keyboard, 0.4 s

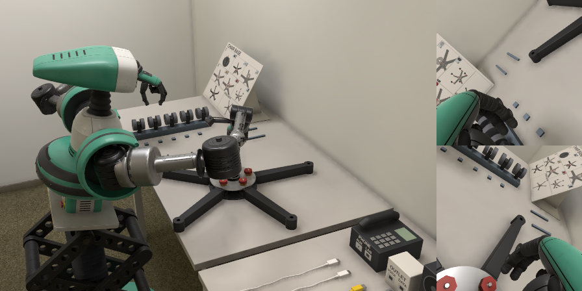R 30 831 1544, 0 100 1, -9 -1 100, 38, tips 15 20 124, 24 73 126, 6 73 125, -10 40 66, -21 39 59. L -288 771 1883, 0 100 1, -99 0 -12, 38, tips 15 -20 124, 24 -74 126, 6 -73 126, -10 -40 66, -22 -39 60. Base. Camera 954, -1 46 89, 100 3 0

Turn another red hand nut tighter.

R> a4 f24 w15 q16 L> x1
